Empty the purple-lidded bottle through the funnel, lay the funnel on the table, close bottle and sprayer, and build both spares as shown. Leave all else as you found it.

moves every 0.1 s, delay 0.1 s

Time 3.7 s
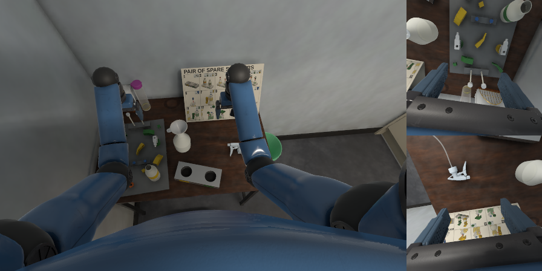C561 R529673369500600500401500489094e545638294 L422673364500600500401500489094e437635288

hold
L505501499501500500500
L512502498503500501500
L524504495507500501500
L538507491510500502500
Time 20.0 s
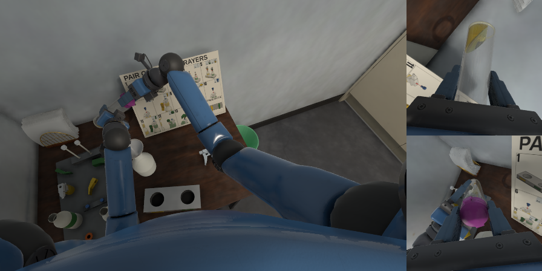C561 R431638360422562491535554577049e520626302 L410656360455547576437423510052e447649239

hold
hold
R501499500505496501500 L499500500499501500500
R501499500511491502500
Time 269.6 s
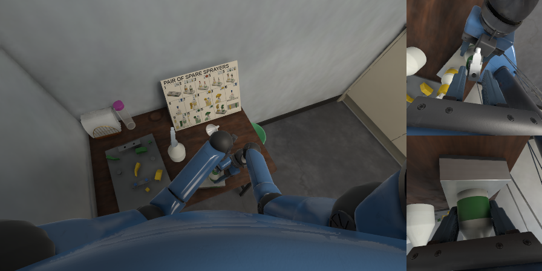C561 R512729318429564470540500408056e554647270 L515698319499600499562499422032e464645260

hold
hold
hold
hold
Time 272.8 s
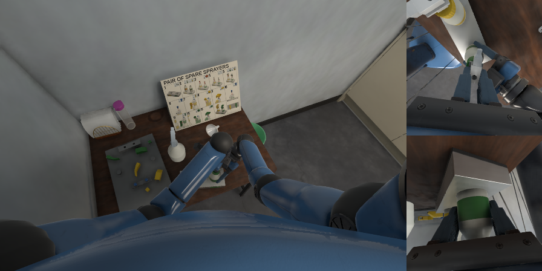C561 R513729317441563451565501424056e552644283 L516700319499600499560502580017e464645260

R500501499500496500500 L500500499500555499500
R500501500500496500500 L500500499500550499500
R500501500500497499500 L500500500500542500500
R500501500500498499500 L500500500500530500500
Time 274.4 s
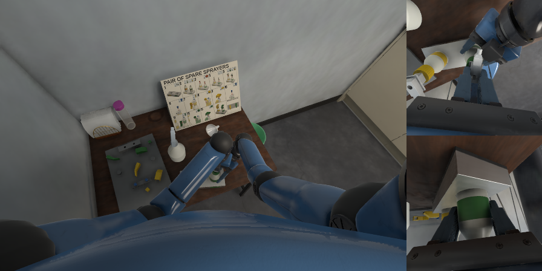C561 R513729317443564448568501427056e552643285 L515700319499600498595501469017e464645260

L500500500500510500500
R500500500500500500500 L500500500500498500500
hold
hold
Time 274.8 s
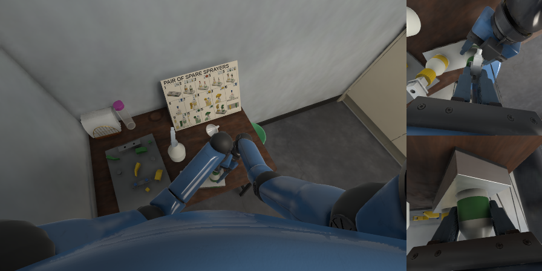C561 R513729317443564448569501427056e552643285 L515700319499600498593501464017e464645260

hold
hold
R500500500500501500516
hold
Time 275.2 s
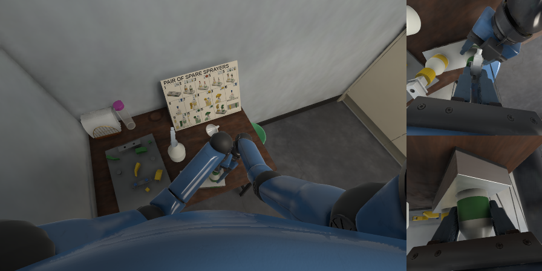C561 R513729317443564448569501427056e551643285 L515700319499600498594501465017e464645260

hold
hold
hold
hold
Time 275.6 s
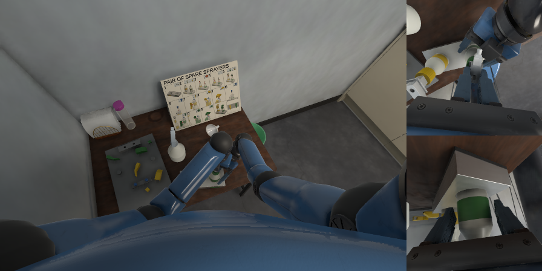C561 R513729317443563448568501427072e552643285 L515700319499600498594500466017e464645260

R500499501
R502497503
R506493506
R510489509
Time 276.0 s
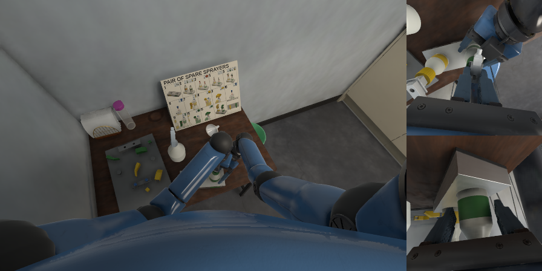C561 R514729318443564448568501427072e552643285 L515700319499600498594500466017e464645260

R513486511
R514484513
R513485512 L500500500500498500500
R509489508 L500500500500493500500
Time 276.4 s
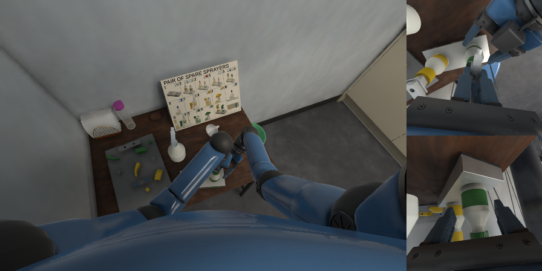C561 R520722324443564448568501427072e554642286 L515700319499600498594500467017e464645260

R505493505 L500500500500485500500
L500500500500473500500
L499500500500463500500
L499500500500455500500
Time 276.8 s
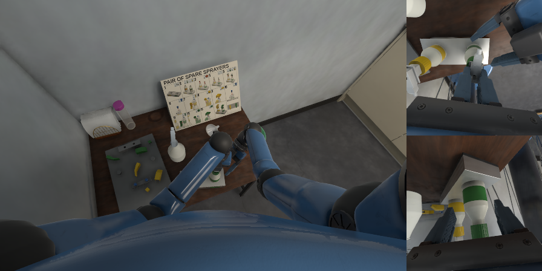C561 R521720325443564448568501427072e554642287 L515700319500600498600500504017e464645259

R500500500 L500500500500450500500
L500500500500448501500
L500500499499448500500
L499500499500447500500
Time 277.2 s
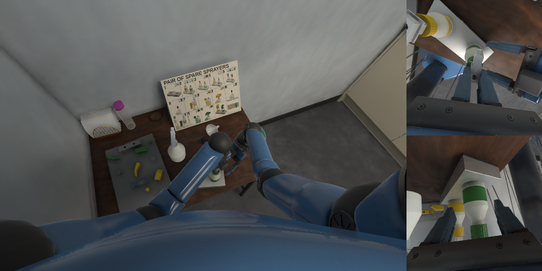C561 R521720325443563448568501427072e554642287 L515700319501600499568500573017e463646259

L500500499500447500500
L500500500499448500500
L500500500499448500500
L500500499500447499500
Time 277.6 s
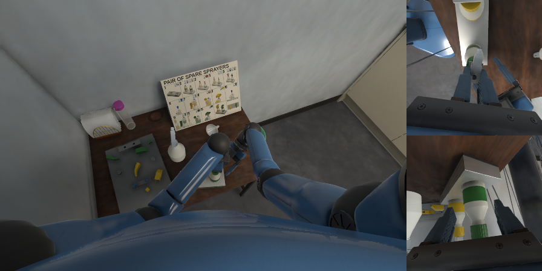C561 R521720325443564448568501427072e555642287 L515700319501600500505500600017e463646259

L500500499500447499500
L500500499500447499500
L501500500500447499500
L501500500500448499500
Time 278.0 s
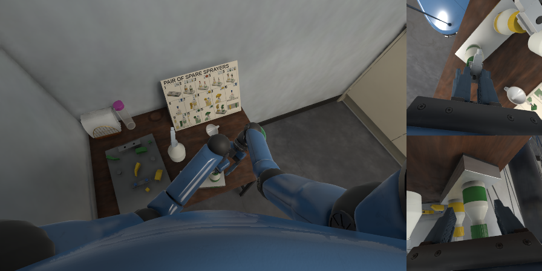C561 R521720325443564448568501427072e555642287 L515700319501600502431500573017e462646258

L501500500499450499500
L501500500500454499500
L501500500500462499500
L500500499500474499500
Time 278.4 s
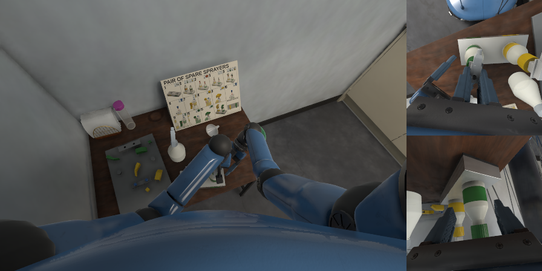C561 R521720325443564448568501427072e554642287 L515700319500600502400500510017e463646258

L500500500500484499500
L500500500500492499500
hold
hold
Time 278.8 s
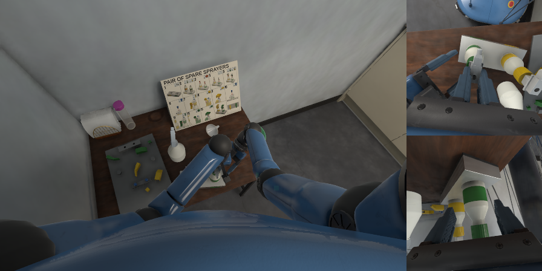C561 R521720325443564448568501427072e555642287 L515700319500600502401500488017e463646258

L501500500501501500514
L501500500501501500513
L500500500500500499500
hold
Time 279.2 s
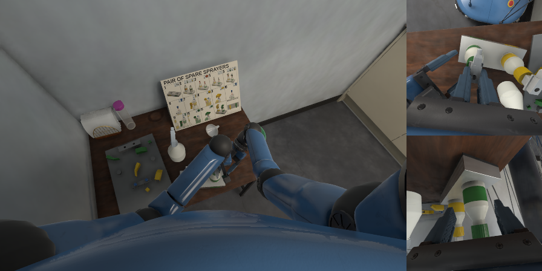C561 R521720325443564448568501427072e554642287 L515700319500600502401500489017e463646258

hold
hold
R501499499500501500505 L500499500
R503497499500503500500 L500495500
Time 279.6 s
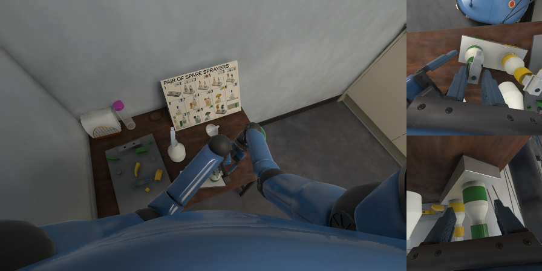C561 R521720325443564448568501427072e554642287 L515700319500600502401501489030e462646258

R507494498500507501508 L499491500501499500500
R512489497500514502500 L496485501501496500500
R518484496499521503508 L489481502501492501500
R523478494499527504500 L476480504503486501500
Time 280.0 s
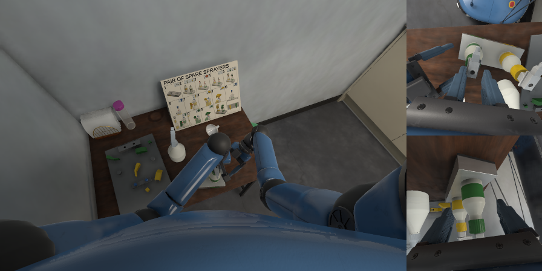C562 R525716324434562458555502417087e556645279 L514695319500600503401501485030e462646257

R527473492499531504505 L463484506504481501503
R528468489498532503500 L449492508504478501500
R528466486498531503500 L440501508504477502500
R525468484498526503500 L436509505504477502500
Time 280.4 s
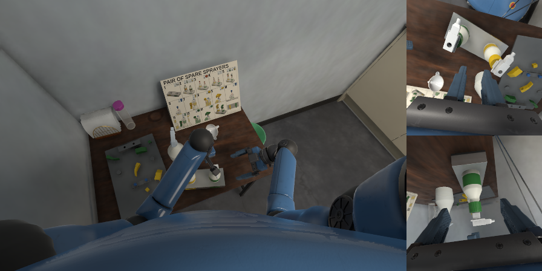C561 R537704321419558491512502401093e556649257 L495690322497600508410501457033e455648253

R521472485498519502500 L436514503504478502495
R515480490499512502500 L437519500503478502500
R510488494499507501500 L439524497502478503500
R505495497 L441528494502477503505
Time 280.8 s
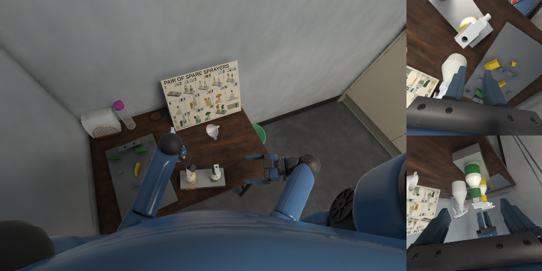C561 R546693316418556512486500401093e549649244 L468697323492599511430502429033e448649243

R501499499500501500500 L444532492502476503500
L448537490501475503500
L453540489501475503500
L462540490501477503500
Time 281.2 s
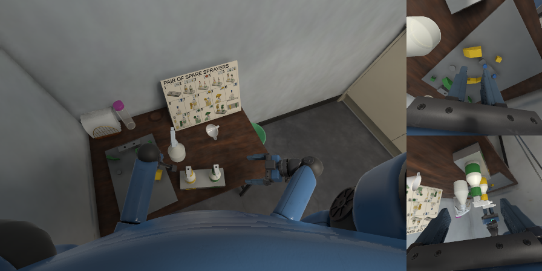C561 R547693315418556513484500401093e548648243 L442714318484598507464501407028e447649234

L473536492500480503500
L483527495500486503500
L491517498500492502500
L497507499500496501500
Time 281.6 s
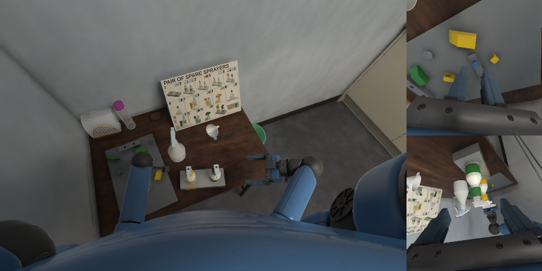C561 R547693315418556513484500401093e548648243 L433725315480598503485500401028e447649235

hold
L500500500
hold
L500501500
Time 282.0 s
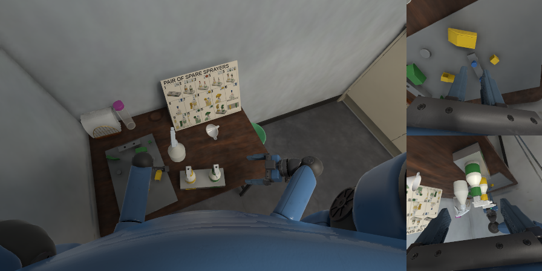C561 R547693315418556513484500401093e548648243 L433726315479598503487500401028e447649236

L499503500
L498506500
L497511500500501500500
L497516501
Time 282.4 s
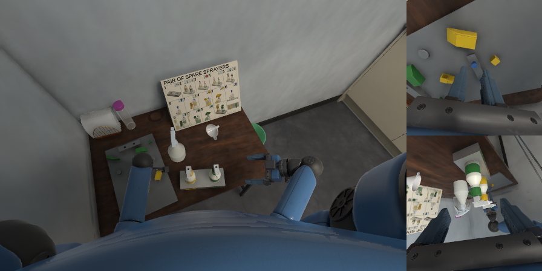C561 R547693315418556513484500401093e548648243 L432728315479598503487500401028e447649236

L496518501
L496517500500501500500
L497514500
L498510501
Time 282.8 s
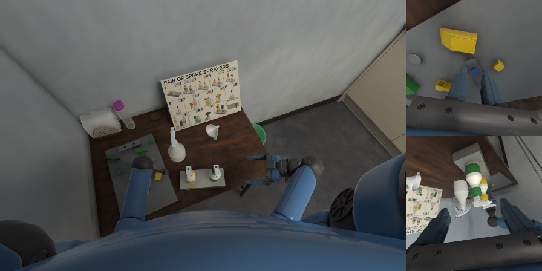C561 R547693315418556513484500401093e548648243 L431736315479598503486500401028e447649239

L499506500
L500503500
hold
hold
